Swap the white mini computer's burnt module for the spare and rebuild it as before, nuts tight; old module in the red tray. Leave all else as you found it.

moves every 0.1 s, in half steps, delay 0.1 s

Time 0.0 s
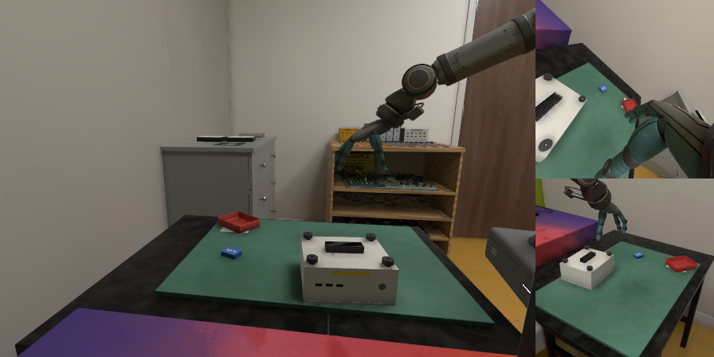C512 R555527416500600500407500536081t513490603i518589604m503590605e647455374

hold
B499498502
B498494507
R500500502 B496488513
B494481521
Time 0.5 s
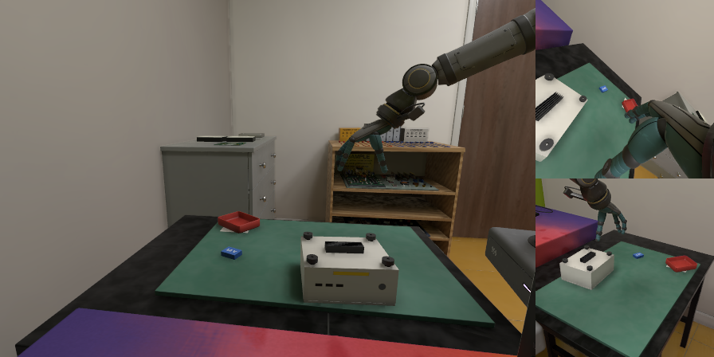C512 R556527415500600500406500534081t513490603i518589604m503590605e648455376

B491474528
B490468536
B488462542
B487456548
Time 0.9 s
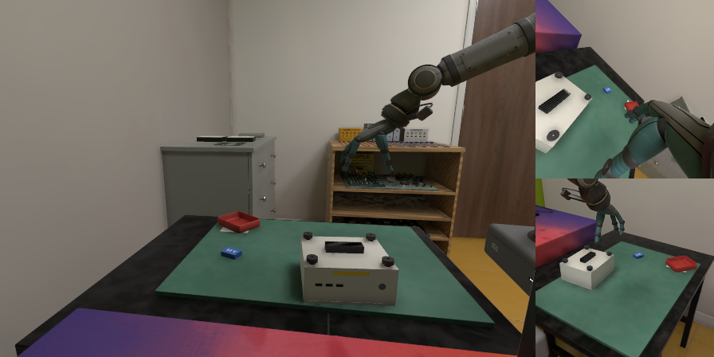C512 R560527415500600500403500525081t513490603i518589604m503590605e655455384

B485450554
B484445560
B483441565
B482437570
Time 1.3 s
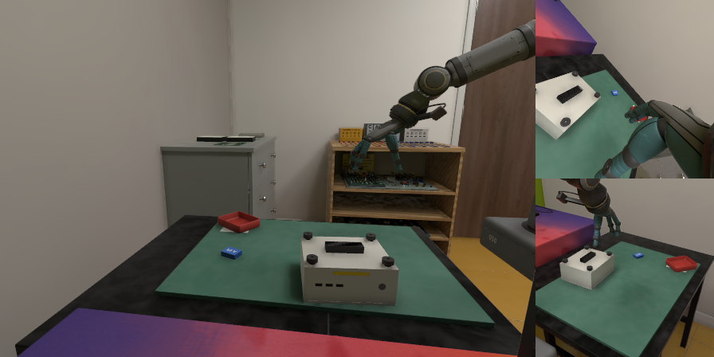C512 R566527416500600500400500510081t513490603i518589604m503590605e665455401

B481433574
B480429577
B479426579
B479424582
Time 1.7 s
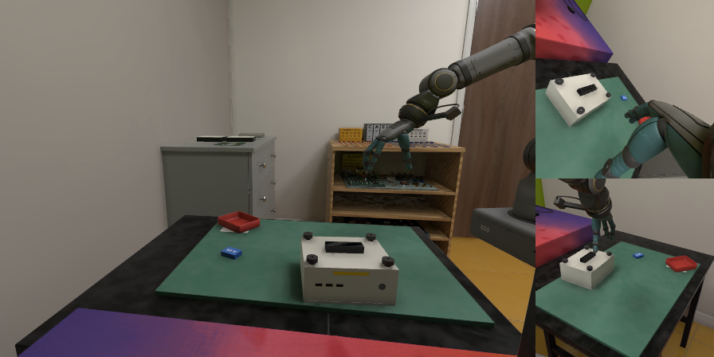C512 R575527419500600500401500489081t513490603i518589604m503590605e675455424

B479423584
B480423585
B479423585
B479423584
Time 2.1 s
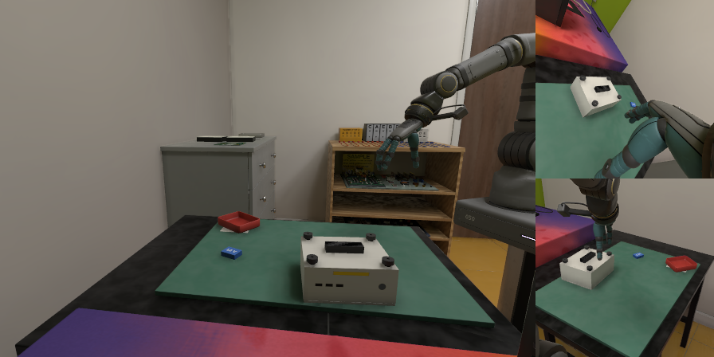C512 R583527424499600500406500466081t513490603i518589604m503590605e679455452

B479423583
B480425581
B480427580
B481430577
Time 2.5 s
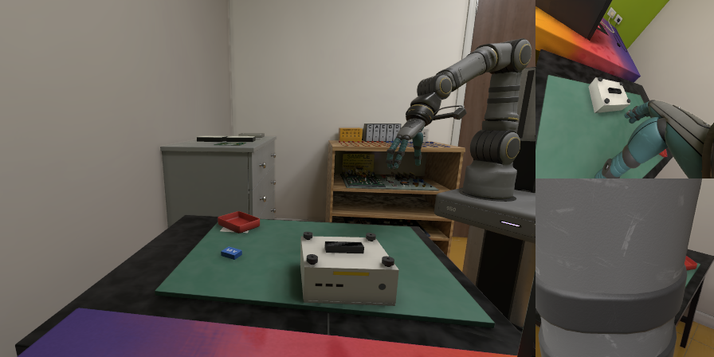C512 R590527430499600500416500446081t513490603i518589604m503590605e677455479

B481433573
B482437568
B483441564
B484446559
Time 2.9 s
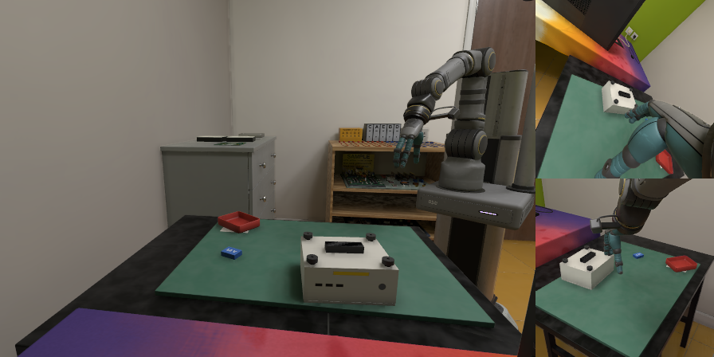C512 R594527437499600500428499431081t513490603i518589604m503590605e670455502

B486452554
B487457548
B489463541
B490469534
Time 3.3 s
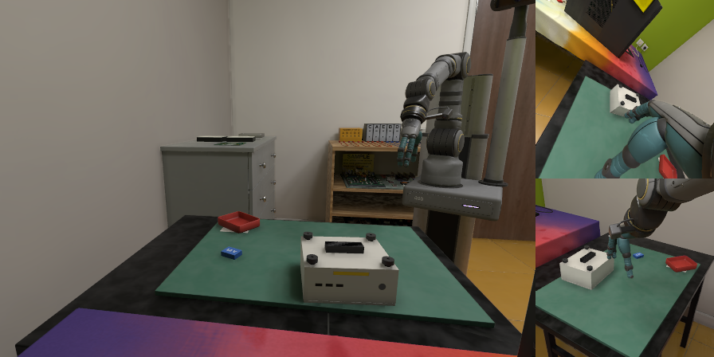C512 R596527442500600500438500422081t513490603i518589604m503590605e663455517

B492475527
B494482520
B496488513
hold
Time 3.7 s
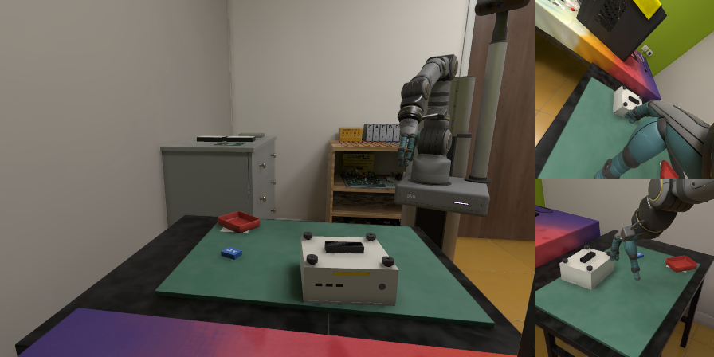C512 R597527445500600500443500418081t513490603i518589604m503590605e659455523

B502493505
B507484510
B514471519
B519459527
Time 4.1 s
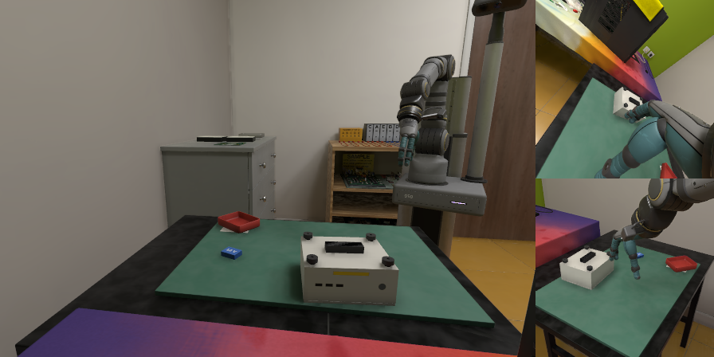C512 R594527444499600500445499416081t513490603i518589604m503590605e654455524

B524450533
B527443538
B530439541
B531437543
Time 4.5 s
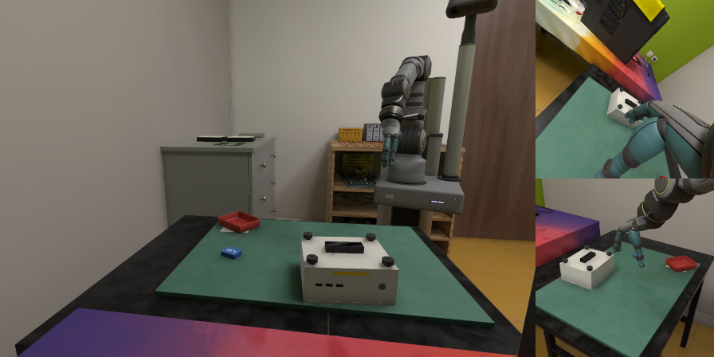C512 R580527440500600500454500411081t513490603i518589604m503590605e631455526

B531438542
B529441540
B525447536
B521456530
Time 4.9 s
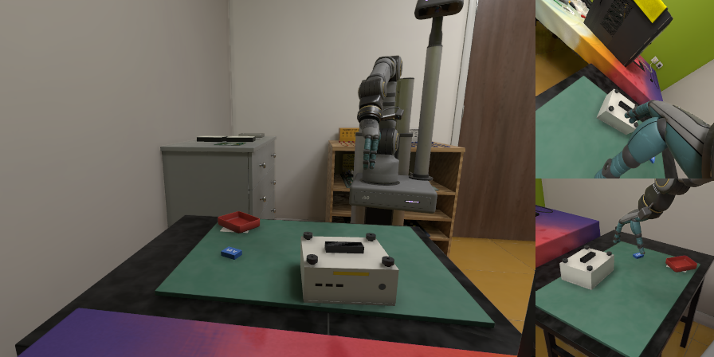C512 R565527434500600500464500407081t513490603i518589604m503590605e607455525

B516466523
B511478515
B505489507
hold
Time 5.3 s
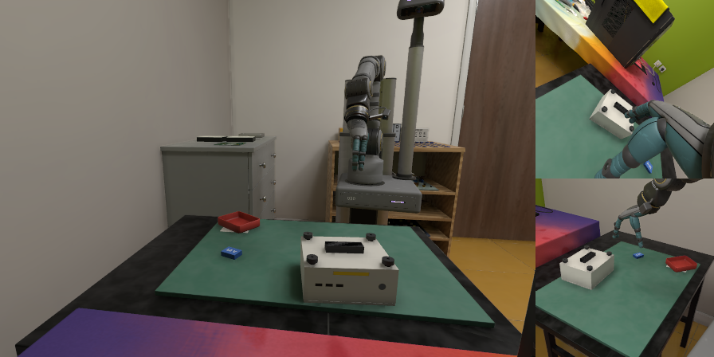C512 R559527431500600500468500405081t513490603i518589604m503590605e596455524

B500500500
B500499501
B501497502
B502495503
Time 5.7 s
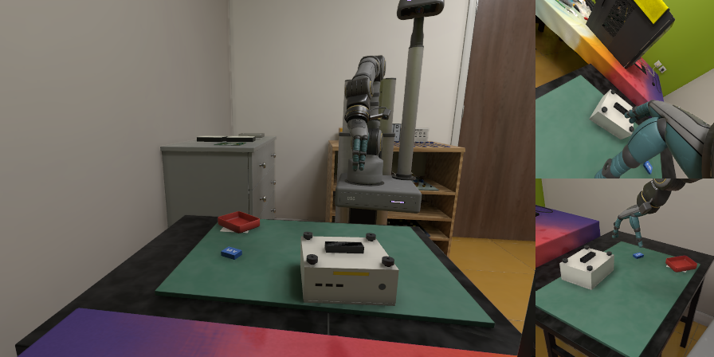C512 R559527431500600500469500405081t513490603i518589604m503590605e596455524

B503495504
B503494504
B503494504
B503493504
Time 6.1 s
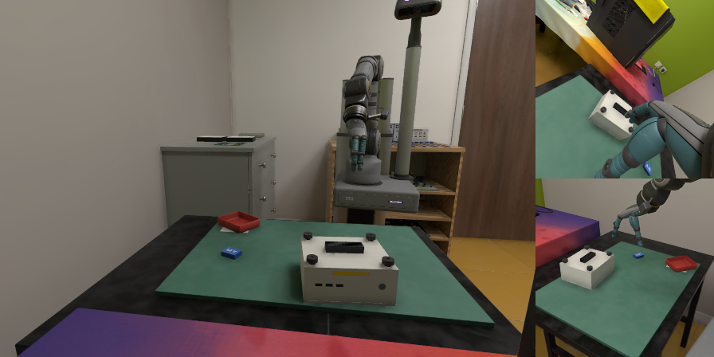C512 R558527430500600500470500405081t513490603i518589604m503590605e594455524

B503492505
B504491506
B504491506
B504490507
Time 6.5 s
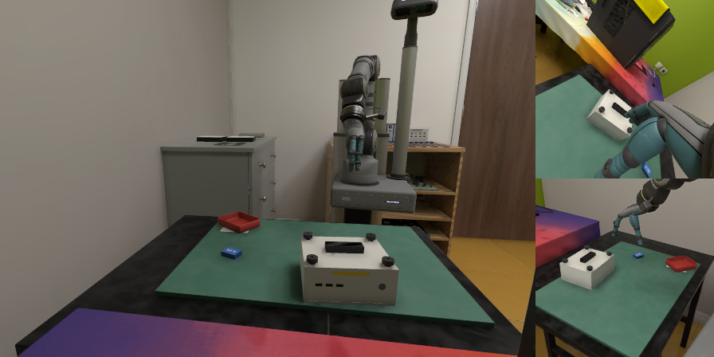C512 R556527429500600500471500404081t513490603i518589604m503590605e590455523

B504490507
B505490507
B505490507
B505489507
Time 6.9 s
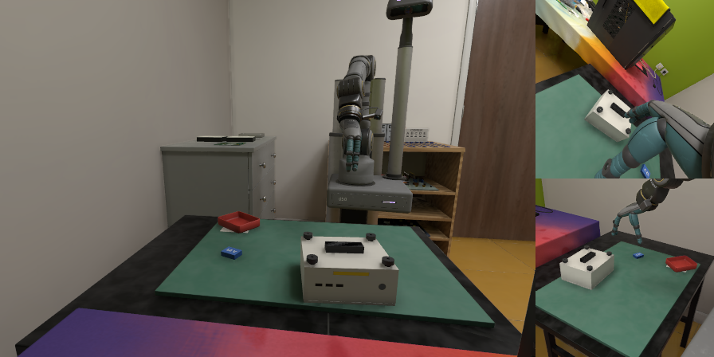C512 R554527428500600500473500404081t513490603i518589604m503590605e586455523

B505489507
B505489507
B505489507
B505489507
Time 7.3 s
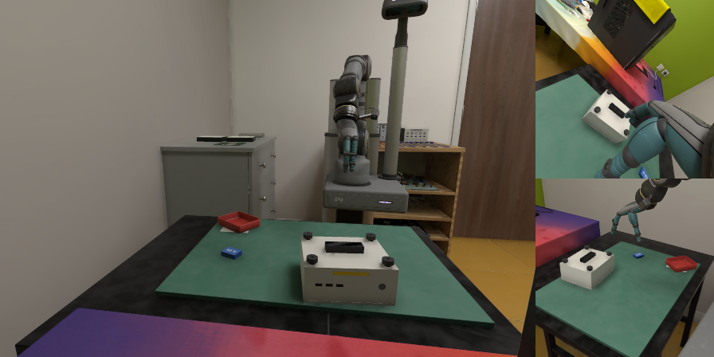C512 R551527427500600500475500403081t513490603i518589604m503590605e582455522

B505490507
B504490507
B504491506
B504491506
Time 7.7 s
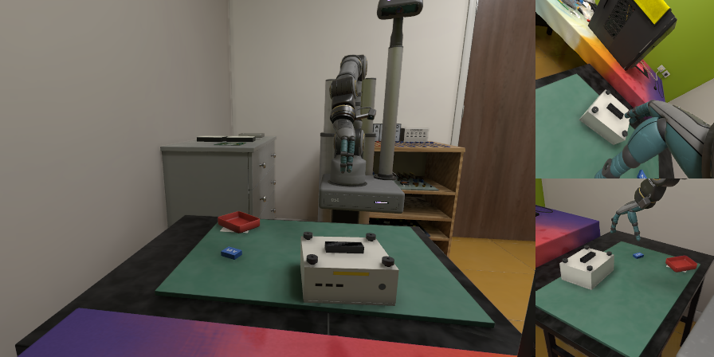C512 R549527425500600500477500403081t513490603i518589604m503590605e578455521

B504491506
B503492505
B503493505
B503494504
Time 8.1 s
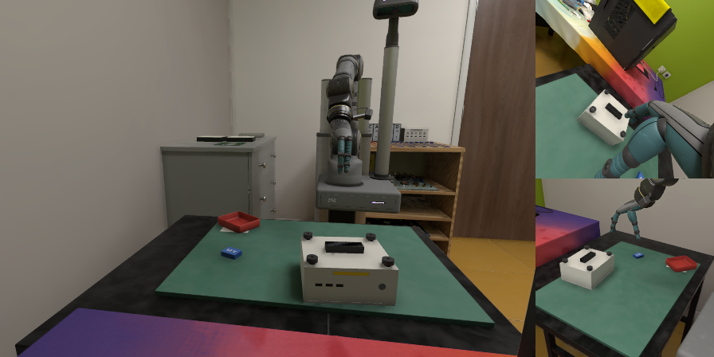C512 R547527424500600500478500402081t513490603i518589604m503590605e575455520

B503494504
B502495503
B502496503
B501497502
